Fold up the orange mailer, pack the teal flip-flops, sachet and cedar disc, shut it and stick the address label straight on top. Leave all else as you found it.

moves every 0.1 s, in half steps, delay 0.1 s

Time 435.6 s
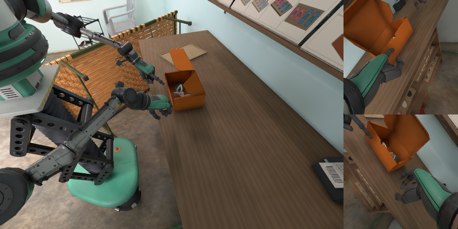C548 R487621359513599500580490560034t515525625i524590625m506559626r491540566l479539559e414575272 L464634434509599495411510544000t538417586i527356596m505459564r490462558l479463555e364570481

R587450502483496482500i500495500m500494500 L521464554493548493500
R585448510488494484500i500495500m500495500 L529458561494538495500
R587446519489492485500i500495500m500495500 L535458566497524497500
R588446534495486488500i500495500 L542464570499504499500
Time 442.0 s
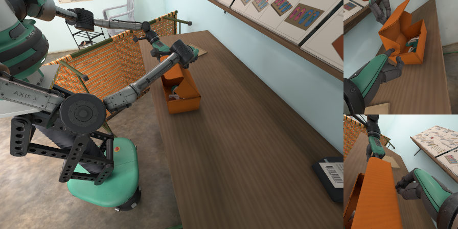C548 R513597409508594533523466591000t516546623i524551626m506548624r490541561l478540555e443567316 L485620456512598488430517570000t538417586i526357597m505459564r490462558l479463555e382564481

R489504498t501513494i497490496r500500499l500500499 L486502495i501500500e489494509
R487506496t501512495i496489496m499492497 L490506499i502500500
R489508498t501506497i497492497m500495498 L491506498i501500500
R490508499t500501499i498494498m501498499r500500501l501500501 L491508498
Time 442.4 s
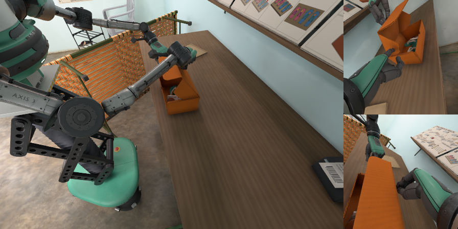C548 R510598408509594533523466591000t515546623i524550626m505547624r490541560l478540555e442569314 L482621455512598488431517570000t538417586i527357597m505459564r490462558l479463555e380563482

R490508499t500502499 L493508499
R489508498r500500502 L493508499
R489508498t500504499l500500501 L493510499
R491506498 L493508499
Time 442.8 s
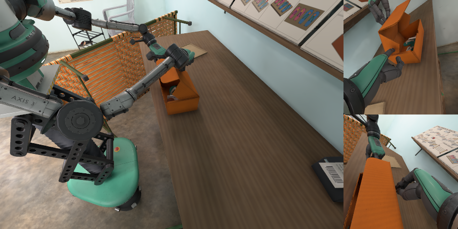C548 R508600408509594533523466591000t516544623i524550626m506547624r490541562l479540556e441570313 L480623454512598487431517570000t538417586i527357597m505459564r490462558l479463555e379564483

R496504499l500500501 L497504500
hold
hold
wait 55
L497490495497476497500
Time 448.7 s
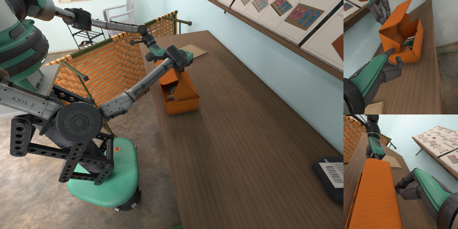C548 R508600408508594533523466591000t516544623i524550626m506547624r490541562l479540557e440571312 L480624454512598487431517570000t538417586i527357597m505459564r490462558l479463555e378564483

L494478489495452493500
L491468484491446489500
L493462478485448487500e451488515
L496456469479450484500e449516497
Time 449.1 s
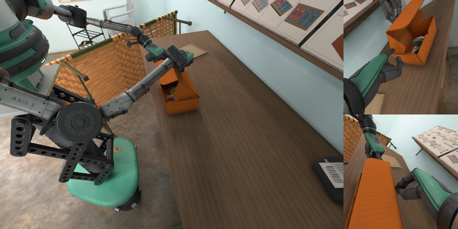C548 R508600408508594533523466591000t516544623i524550626m506547624r490541562l479540557e440571312 L479620452520597489415523548000t538417586i527357597m505459564r490462558l479463555e370561487

L495450461478452483500e446542479
Ri498497499m500500499 L489448452482460484500e450554469
R499500499i498494498m499498499 L483446447488470486500
Ri498496498m500499499 L476454443496488496500
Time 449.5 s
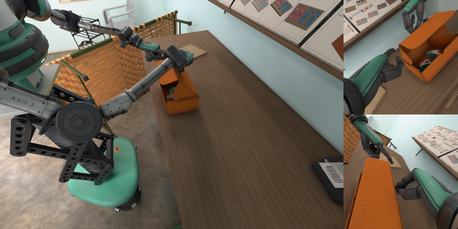C548 R508600408508594533523466591000t516544623i524550626m506548624r490541562l479540557e440571312 L478609444536592484409538513000t538417586i527357597m505459564r490462558l479463555e359567484

Ri498494498m500497500 L468464439506504508500
Rm500497499 L461478436517520518500
Rt500505498i499494498 L457492434521528524500
Rt500507498 L461502441518530522500
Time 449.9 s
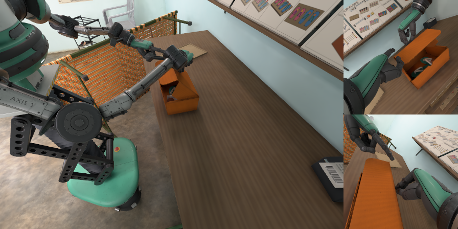C548 R507600408509594533523466591000t516544623i524550626m506547625r490541562l479540557e440571312 L471601431533594487407535515000t538417586i527357597m505459564r490462558l479463555e358571481

Rt500505499i499495498 L470506449514526515500
Ri498495498m500498499 L483504471508516510500
Rt500505498
Ri498495498m500497499 L499500499
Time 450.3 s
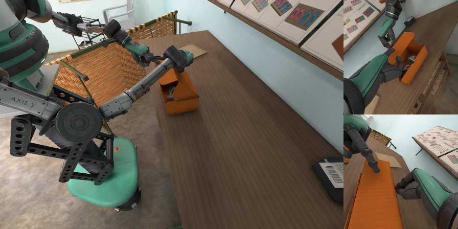C548 R508600408509594533523466591000t516544624i525549625m506547625r490541562l479540557e440571312 L464602421520598493408521534000t538417586i527357597m505459564r490462558l479463555e364569482

hold
Ri498495498
hold
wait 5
R500498500500498500500 L501510499
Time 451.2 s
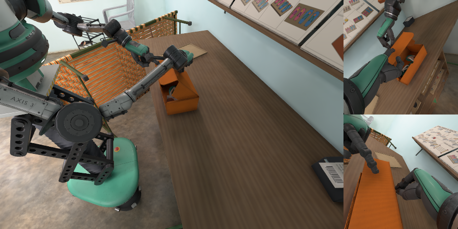C548 R507600408509594533523466591000t516543624i524548625m506546625r490541562l479540557e440571312 L464602421519598493408521535000t538417586i527357597m505459564r490462558l479463555e364569482

R500498500500494500500 L504522498
R499500499 L501524499
R499502499 L499518499
R496504499 L496520499i499500500
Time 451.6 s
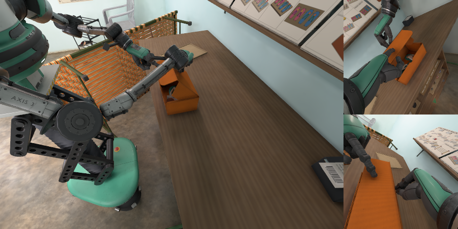C548 R507600408508594533521466592000t516543624i524548625m506546625r490541562l479540557e441571313 L464606420519598493409521535000t538417586i527356597m505459564r490462558l479463555e364571481

R493504499 L496526499
R493504499 L497530500i499501501
R493506499 L499530501i499502503
R491508498t499501500i499499500m500503500r500500501 L500530500i499503504
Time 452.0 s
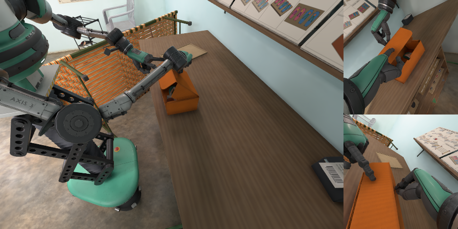C548 R506601408508594533521466592000t516543624i524548625m506546625r490541562l479540557e440571312 L464612420520598493409521535000t538417586i527355595m505459564r490462558l479463555e362572480

R491506498i499501500r500499502l500500501 L501530501i500505505
R493506499t499502500i499500500 L503530500i500503503
R496506499t500505498i499498499m500499499 L504528501i500502501
R496506499t500506498i499497499 L504524501
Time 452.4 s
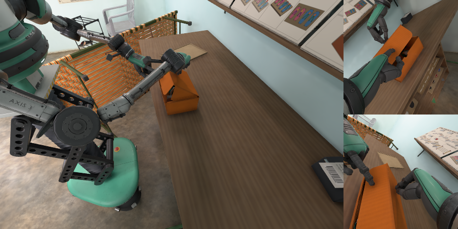C548 R504603407508594533521466592000t516543624i524550626m506548625r490540564l478540558e439573311 L464618420520598492409521535000t538417586i527357598m505459564r490462558l479463555e362574479

R496506499t500507498i499496498r500500499 L504520501i499501501
R496504499t500508497m499498498l500500499 L503512500
Rr500501498 L503504500i498500501
Rt500507497m500498499 Li498501502
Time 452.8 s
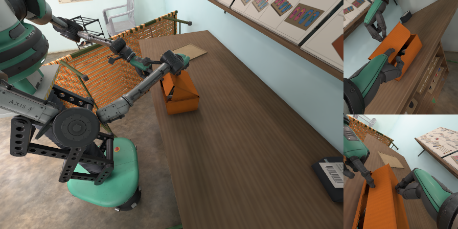C548 R503604407508594533521466592000t515545624i524550625m506548624r490540563l478540557e438573310 L465621420520598492409521535000t538417586i527357597m505459564r490462558l479463555e362575478

Rt501510496i498494497m500496498l501500499
Rt501512495r499500499 Li498500500
R499502499t501511496 L504504504500500500500i498499499
R496504499500502500500l500500499 L509508508500502500500i498498498
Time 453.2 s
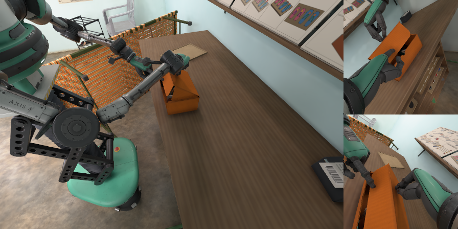C548 R503604407508594533521466592000t515545623i524549625m506548624r490541562l479540556e438573310 L465621420520598492409521535000t538417586i526357598m505459564r490462558l479463555e362575478

R494506497t501512495m500496498r500500499 L507508507502502504500i498498497
R493508499 L506506503502500507500i498497496
R490508499 L504504501502498507500i498495494
R489510498 L501502501502498507500
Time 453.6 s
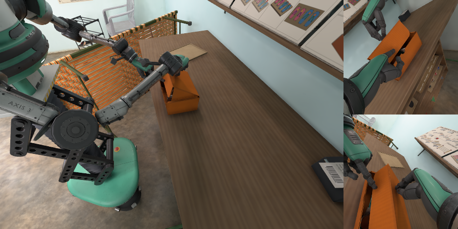C548 R502605407508594533522466592000t515545623i524549625m506548624r490541561l479540555e438574309 L466623421517598493409518537000t538417586i527357598m505459564r490462558l479463555e363575478

R489510498t501512495i498493497m499495497 L499500499502498507500i498495494
R489512498t501513495 L497498500503498505500i498496493
R490512499 L497496500503500505500
R490512499 L497496500502500507500i498496493
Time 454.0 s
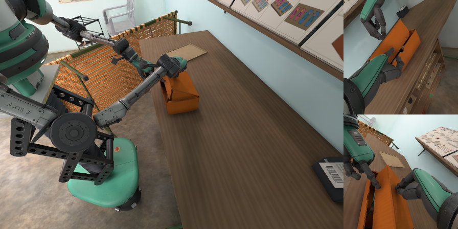C548 R501607406508594533522466592000t515545623i524549625m505548624r490541561l479540555e436575308 L465624422513599495408513536000t538417586i527353593m505459564r490462558l479463555e365575477

R490512499t501512495i497494497 L499496499502498507500i499496493
R490512499 L499494499502498507500
R493508499t502513494i497493497m500495497
Rt503519491i497490495m500492495r500501499l500501499 Li499496493
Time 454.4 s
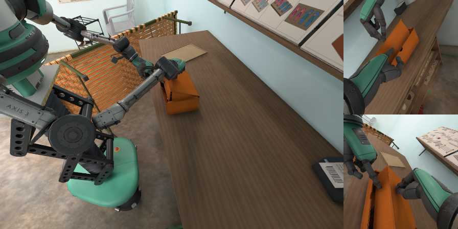C548 R499608406508594533522466592000t515546623i523549625m505548624r490541561l479540555e435576307 L464624422508600497407508537000t538417586i527353593m505459564r490462558l479463555e366575477

Rt503522489i497488494m499490494
Rt502518492i497491496m499492496r500501498
Rt499506497i497497498m498498499r500500499
Rt499506498i496498499r500500501
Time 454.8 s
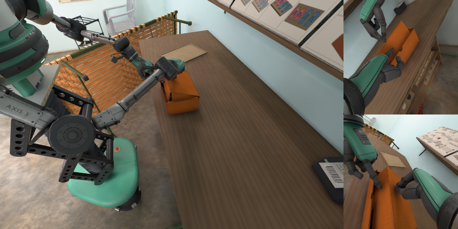C548 R499608406508594533522466592000t517546623i526549625m507548624r490542560l478541554e435576307 L464624422507600497407508537000t538417586i527353592m505459564r490462558l479463555e367574477

Rt503527486i494486493m498489493r500500501 L501498499i499496493
Rt505534479i493480490m498484490r500501498l501500499 L499498499i499496493
Rt504531481i492482491m498485490l501501498 L489496498
Rt503519487i493487493m499492495r500501497 L476496497501500501500i501498497
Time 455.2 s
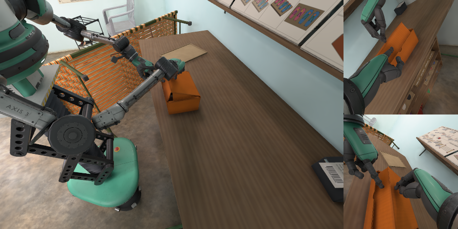C548 R499609406508594533522466592000t516557619i525546624m505541620r490542559l479541554e435576307 L464623422508600497407508536000t538417586i526351589m505459564r490462558l479463555e366574477

Rl500501498 L469500499500500500500i501501502
Rt504519488i495487493l500500499 L469506502498500496500i501503505
R497504500t505523485i495484492m499493496 L473512503497500492500i500504506
R496508499500502500500r500500499 L475518504495500490500i500504505
